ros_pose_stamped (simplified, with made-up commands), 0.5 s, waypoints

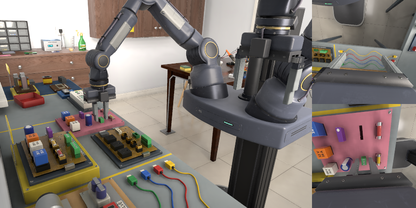R 508 -287 37, 0 0 -100, -100 2 0, 29. L 361 255 265, 0 0 -100, 0 100 0, 110. Base. Camera 855 522 414, -57 -75 -35, -80 60 3
right_pose: {position: {x: 0.5077, y: -0.2875, z: 0.0367}, orientation: {x: 0.700, y: -0.714, z: -0.001, w: 0.000}}
right_gripper: {position: 0.0287}
left_pose: {position: {x: 0.3614, y: 0.2551, z: 0.2649}, orientation: {x: 0.000, y: -1.000, z: -0.001, w: 0.001}}
left_gripper: {position: 0.1100}
base: {forward: 0.0000, left: 0.0000, turn_left: 0.000}

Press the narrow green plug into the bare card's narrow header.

right_pose: {position: {x: 0.5076, y: -0.2866, z: 0.0320}, orientation: {x: 0.701, y: -0.714, z: 0.000, w: 0.000}}
right_gripper: {position: 0.0000}
left_pose: {position: {x: 0.3612, y: 0.2550, z: 0.2650}, orientation: {x: 0.000, y: -1.000, z: 0.000, w: 0.001}}
base: {forward: -0.0002, left: 0.0000, turn_left: 0.000}
